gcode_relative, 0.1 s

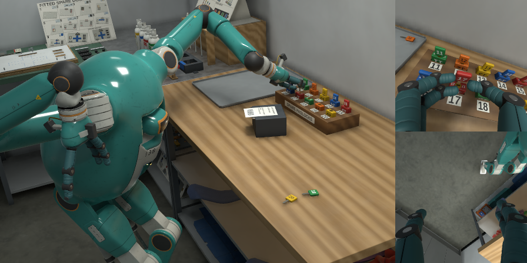R 202 -464 254, 0 0 -100, 0 100 0, 126, tips 0 -75 146, 12 74 147, -12 74 147. L 517 535 96, 62 52 -58, 75 -62 24, 16, tips 0 18 130, 12 -17 132, -12 -11 130. Base. Camera 807 -1254 818, -34 83 -45, 94 34 -8

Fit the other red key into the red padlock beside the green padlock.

T2 G91 G1 X0.0 Y0.0 Z0.0 A0.0 B0.0 C0.0 S0.4
